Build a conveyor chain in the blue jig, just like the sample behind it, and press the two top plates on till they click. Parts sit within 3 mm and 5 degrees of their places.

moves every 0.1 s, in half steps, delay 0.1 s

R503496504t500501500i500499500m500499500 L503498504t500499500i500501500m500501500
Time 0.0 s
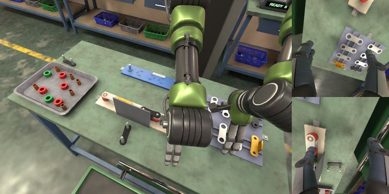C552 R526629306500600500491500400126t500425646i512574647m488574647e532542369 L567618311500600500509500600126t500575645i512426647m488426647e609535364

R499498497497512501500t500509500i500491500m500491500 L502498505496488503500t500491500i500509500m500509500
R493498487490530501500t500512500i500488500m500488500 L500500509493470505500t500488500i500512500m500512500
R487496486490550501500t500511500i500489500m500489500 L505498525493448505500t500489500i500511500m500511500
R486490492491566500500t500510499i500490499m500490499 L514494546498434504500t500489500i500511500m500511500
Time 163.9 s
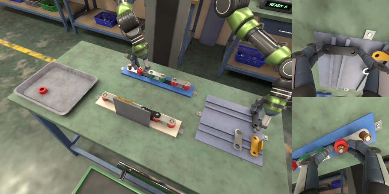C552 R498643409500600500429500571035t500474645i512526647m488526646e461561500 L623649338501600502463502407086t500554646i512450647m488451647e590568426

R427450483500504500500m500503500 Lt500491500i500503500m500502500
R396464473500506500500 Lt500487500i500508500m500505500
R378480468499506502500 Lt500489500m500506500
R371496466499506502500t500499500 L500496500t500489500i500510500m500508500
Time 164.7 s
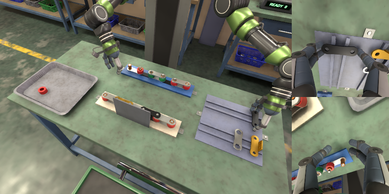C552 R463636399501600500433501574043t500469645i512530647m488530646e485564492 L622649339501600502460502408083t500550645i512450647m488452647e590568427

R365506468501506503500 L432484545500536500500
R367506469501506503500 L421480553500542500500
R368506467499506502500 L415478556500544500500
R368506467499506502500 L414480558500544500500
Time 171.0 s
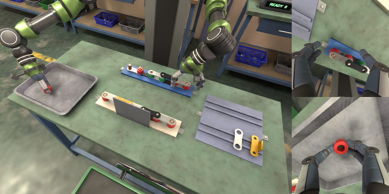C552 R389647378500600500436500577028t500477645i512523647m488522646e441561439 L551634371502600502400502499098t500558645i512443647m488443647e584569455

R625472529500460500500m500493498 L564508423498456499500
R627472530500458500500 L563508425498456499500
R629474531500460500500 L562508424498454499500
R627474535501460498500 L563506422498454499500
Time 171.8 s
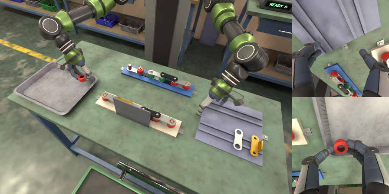C552 R431638389499600500407499538028t500477645i512522647m488522646e470569459 L573637344501600503415502447098t500558646i512443647m488443647e582569438

R621474554499460497500 L563508422498456499500
R619472558501458498500 L562506424498456499500
R615472560501458498500 L562506424498456499500
R613474564501458498500 L562506424498454499500
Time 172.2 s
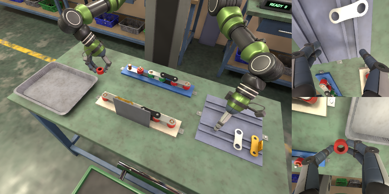C552 R452634398500600500401500514028t500477645i512522647m488522646e480569472 L584639331501600502432502426098t500558646i512443647m488443647e584568428

R611474567501460498500 L558506427498456499500
R611474567500460500500 L553504436498460499500
R607474567498460499500 L541504450498468499500
R593478560499466497500 L525502470
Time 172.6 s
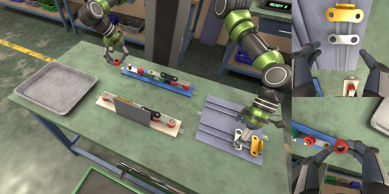C552 R472629410499600500401499490028t500477645i512522647m488522646e483566487 L594640318500600502453502412098t500558646i512443647m488443647e586566417

R574482547499472497500 L511500488
R546490529501484498500 L502498496498498499500
R521496516501492498500
L499498502
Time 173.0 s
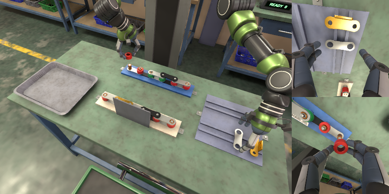C552 R483626417499600500403499474028t500477645i512522647m488522646e478562498 L597640315500600502459502409098t500558646i512443647m488443647e587565413

hold
hold
hold
hold
R499500502 L497498505
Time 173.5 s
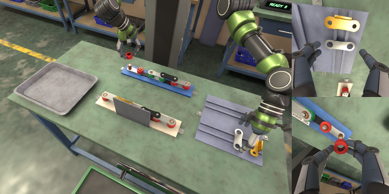C552 R484626417500600500403500474028t500477645i512522647m488522646e478562498 L597640315501600502459502409098t500558646i512443647m488443647e587565413

hold
R497500501
hold
hold
hold
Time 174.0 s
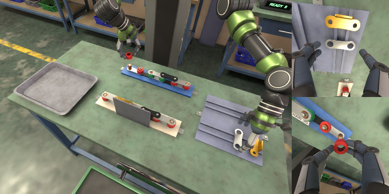C552 R483627417500600500403500474028t500477645i512522647m488522646e478562498 L596640315501600502459502409098t500558646i512443647m488443647e587565413

R502528501 L500520500
R503556499 L498540499
R503562499 L498548499501502498500
R500548500 L498540499
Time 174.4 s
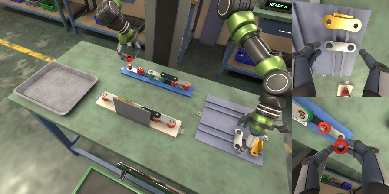C552 R484632417500600500403500474028t500477645i512522647m488522646e478563497 L596645315500600502458502409098t500558646i512443647m488443647e588564412

R499530502 L500524500
R501520503
R501514503
R501514503
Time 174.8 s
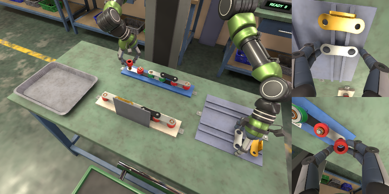C552 R484638417500600500403500474028t500477645i512522647m488522646e478563496 L596649315501600502458502409098t500558646i512443647m488443647e588564410

R499516502
R499520502
R499524502
R499524502
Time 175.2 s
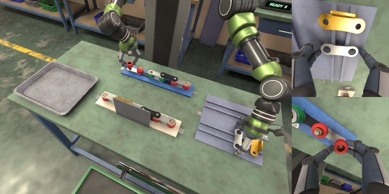C552 R484641417500600500403500474028t500477645i512522647m488522646e477563495 L596649315501600502458502409098t500558646i512443647m488443647e588564410

R499518502
R499512502
R499506502
hold
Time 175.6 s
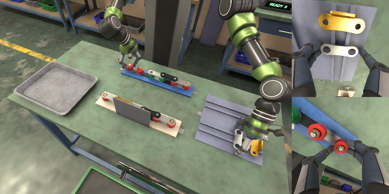C552 R484644417500600500403500474028t500477645i512522647m488522646e477564494 L596649315501600502458502409098t500558646i512443647m488443647e588564410

hold
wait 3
L498498499
hold
hold
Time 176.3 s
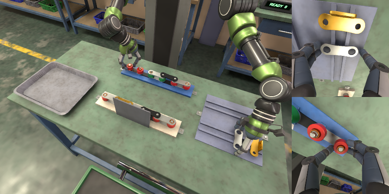C552 R484644417500600500403500474028t500477645i512522647m488522646e477564494 L596649315501600502458502409098t500558646i512443647m488443647e588564410

hold
Rt500506498i500494498m500495498 Lt500496500i500504500m500504500
R501498503t500502500i500498500m500498500 Lt500492500m500505500
R501496503t500499500i500501500m500501500 Lt500496500i500503500m500503500
R501494503t500498500i500502500m500502500 Lt500492500i500506500m500506500
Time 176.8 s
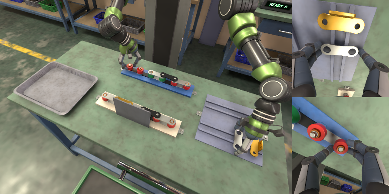C552 R484644417500600500403500474029t500476645i512523647m488522646e477564494 L596649315501600502458502409091t500554645i512446647m488446647e588564410

R499482502t500497500i500503500m500503500 Lt500490501i500509501m500509501
R496468500t500496500i500504500m500504500
R483452489500510500500t500495500i500506500m500506500 Lt500489500i500509500m500510500
R469446478500522500500
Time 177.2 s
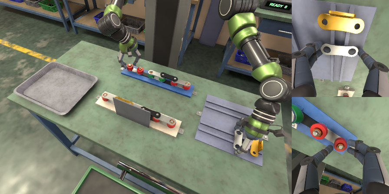C552 R484641417500600500403500474036t500472645i512526647m488525647e478563495 L596649315501600502458502409088t500552646i512448647m488447647e588564410

R450452466500532500500
R439462458500538500500
R431474451500540500500 L499496502
R429480450500542500500 L499490502
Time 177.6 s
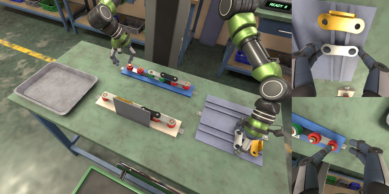C552 R475633410500600500400501493043t500469645i512530647m488529647e481564492 L596649315501600502458502409087t500552645i512448647m488448646e588564410

R425484454499542502500 L493476508
R421486461499542502500 L484460516500504500500
R419486474499542502500 L463448539499516502500
R415486488500542500500 L441444559499528502500
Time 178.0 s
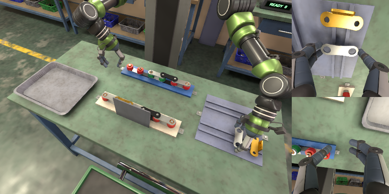C552 R462630402500600500402500518043t500469645i512530647m488530647e483566483 L594645316501600502457502410087t500552645i512448647m488448646e587564412

R415486506500542500500 L420454580500538500500
R413486518499542502500 L409466587500540500500
R417486532501542503500 L404478593500542500500
R420486538501542503500 L404486593500542500500
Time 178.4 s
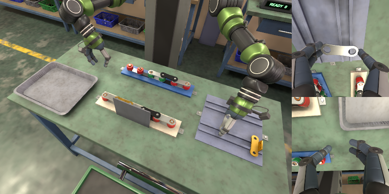C552 R448628403501600500409501542043t500469645i512530647m488530647e485567477 L581638329502600501438502421087t500552645i512448647m488448646e584568425

R422488542502542501500 L404488593500542500500
R425488541500540500500 L404490593502542501500
R434490537500536500500 L404490593501542503500
R447490530499528502500 L404490593501542503500
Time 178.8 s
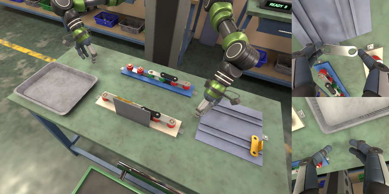C552 R434626409501600500422501563043t500469645i512530647m488530647e488568474 L564636344502600501421502439087t500552645i512448647m488448646e582569439

R467494519501518503500 L405490594501542503500
L405490594502542501500
L405490594502542501500
L404488593501542503500
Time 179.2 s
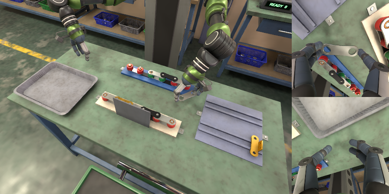C552 R428625412500600500429500571043t500469645i512530647m488530647e488568471 L547634360502600500408502461087t500552645i512448647m488448646e583569449

L404488593501542503500
L404488593501542503500
L404490593502542501500
L404490593501540503500
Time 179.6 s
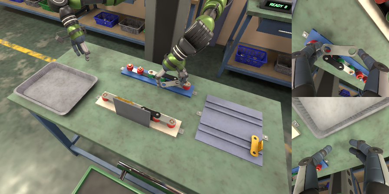C552 R428625412500600500429500571043t500469645i512530647m488530647e488568472 L530632376502600500401502485087t500552645i512448647m488448646e588569454

L404490593501540503500
L404490593501540503500
L403488591502542501500
L402490592502542501500
